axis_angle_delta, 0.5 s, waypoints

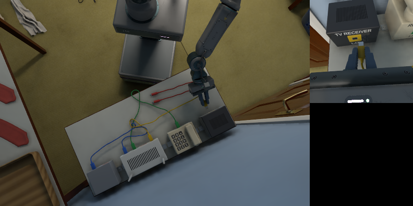R 469 372 914, 66 40 -64, 52 -85 1, 15. Camera 629 155 1938, -12 -2 -99, -15 99 0

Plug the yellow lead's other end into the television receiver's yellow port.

position: 0.2 1.9 -1.0; rotation: -0.01 -0.02 1.00 2.9; gripper: 0.0
